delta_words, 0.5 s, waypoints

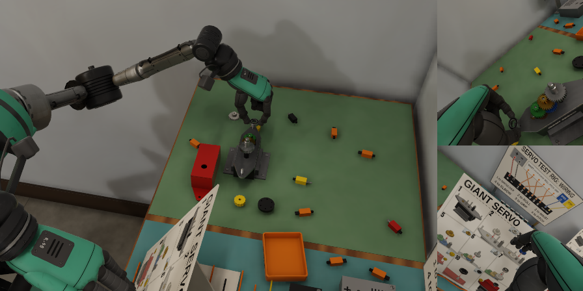R -179 592 300, 0 100 0, 98 0 -22, 96, tips 15 -12 123, 21 106 124, 4 106 125, -13 107 122, -28 104 102. L 77 772 819, 4 100 -1, -98 5 21, 9, tips 15 -29 125, 16 -61 125, 7 -44 65, -10 -42 58, -22 -41 53. Base. Camera 1645, -1 72 69, 100 1 0

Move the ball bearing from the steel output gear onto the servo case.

R right 0 L down 15 tipaway 0 close 9t501493499i501507498m500500501r500500500l500500500 B500500500
